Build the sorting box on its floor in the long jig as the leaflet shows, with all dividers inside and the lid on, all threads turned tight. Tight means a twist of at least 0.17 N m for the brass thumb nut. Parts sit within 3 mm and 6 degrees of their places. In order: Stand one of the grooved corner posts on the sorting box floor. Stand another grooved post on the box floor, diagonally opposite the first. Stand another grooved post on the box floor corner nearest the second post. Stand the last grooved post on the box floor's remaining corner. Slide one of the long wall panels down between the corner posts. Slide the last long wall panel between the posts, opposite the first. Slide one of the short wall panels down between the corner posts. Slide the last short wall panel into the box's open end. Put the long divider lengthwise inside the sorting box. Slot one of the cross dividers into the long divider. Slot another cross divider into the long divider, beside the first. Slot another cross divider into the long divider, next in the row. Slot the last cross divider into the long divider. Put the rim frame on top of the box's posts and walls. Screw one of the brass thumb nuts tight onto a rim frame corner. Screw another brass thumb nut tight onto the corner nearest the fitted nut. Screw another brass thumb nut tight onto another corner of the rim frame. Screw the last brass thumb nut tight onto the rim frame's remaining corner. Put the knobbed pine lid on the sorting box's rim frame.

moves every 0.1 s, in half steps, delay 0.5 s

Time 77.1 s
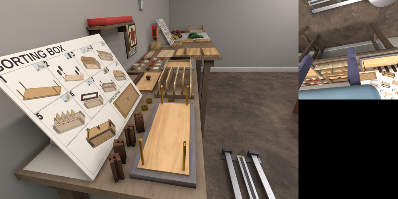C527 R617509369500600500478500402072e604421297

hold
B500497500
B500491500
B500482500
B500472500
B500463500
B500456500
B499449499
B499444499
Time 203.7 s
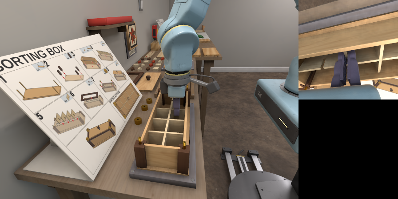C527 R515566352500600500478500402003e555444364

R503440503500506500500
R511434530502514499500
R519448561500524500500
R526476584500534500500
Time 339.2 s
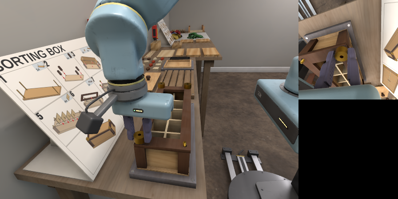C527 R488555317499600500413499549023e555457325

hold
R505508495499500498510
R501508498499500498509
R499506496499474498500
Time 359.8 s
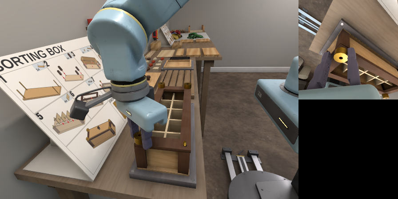C527 R488556318500600500424500565032e556460320

R510500491500396500500
R507498496500436500500
R502500499500478500500
hold
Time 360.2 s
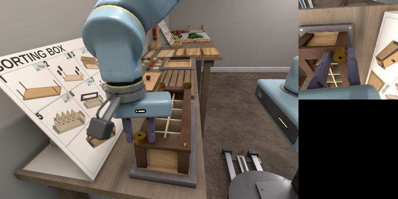C527 R487556315500600500401500484032e553458327

hold
R500500500500514500468
R501500502500528500500
R499502504500554500500
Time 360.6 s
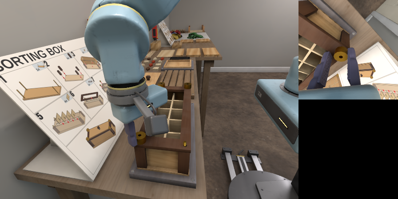C527 R488556313500600500428500430032e552457332

R498502507500580500500
R498502509499592498500
R498502509499596498500
R501502510501596498500
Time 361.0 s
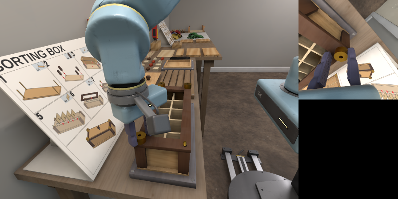C527 R488556313500600500424500435030e552457331

R503504510501596498500
R507504509501598498500
R508504508499596498500
R510504506500586500500
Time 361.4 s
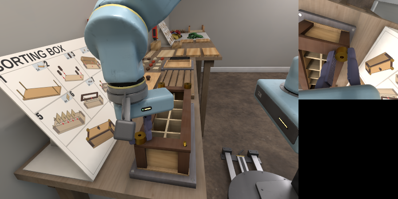C527 R488556315500600500401500489022e554458325

R509504504501570498500
R506502500499540498500
hold
R502502499500506500500
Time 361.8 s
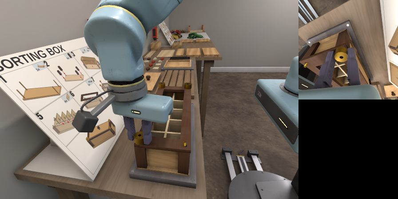C527 R488556317500600500418500557024e556460319

hold
hold
R504504499499534498500
R506504500499558498500
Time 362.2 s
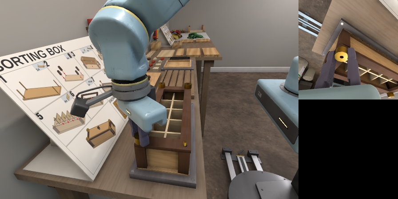C527 R489556318499600500446500584022e558461315

R506504498499542498500
hold
R503502497
hold
R503502497500502500510
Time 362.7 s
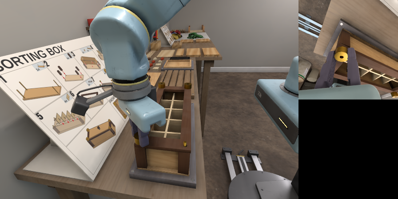C527 R489556318499600500460500592023e559462313

R503502497499502498505
R503502497499502498500
hold
R501498498
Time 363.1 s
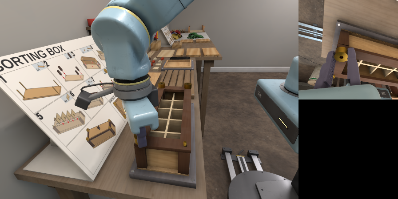C527 R489556318499600500471500596023e559463312

R501482502
R500462508500494500500
R505450524498470501500
R512456536496442501500
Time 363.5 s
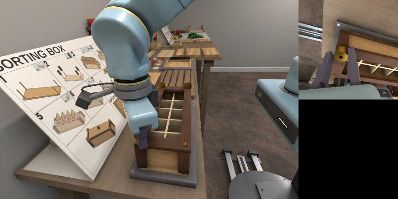C527 R490556319500600500472500596029e559463312

R517474547494422502500
R521490552495410504500
R521498552495408504500
R523498552495408504500
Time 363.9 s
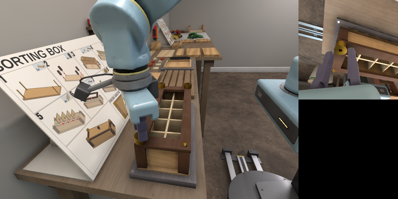C527 R490549321500600500463500593029e561458316

R521500554495406505500
R521500554494406508500
R521500554494406508500
R521498554496408507500
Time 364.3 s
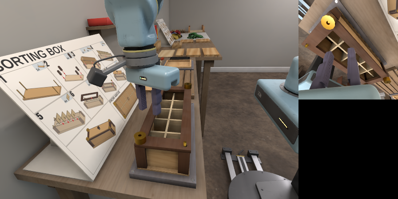C527 R495546332500600496415502552029e561448330

R521498554496406509500
R523500554494406510500
R521500554495408512500
R521500554495408512500
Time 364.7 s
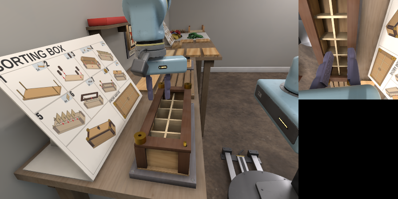C527 R500546344499600492402498483029e561441347

R523498554496408514500e511490578
R523498554496408514500e515492577
R521500554496408516500
R521500552496408516500
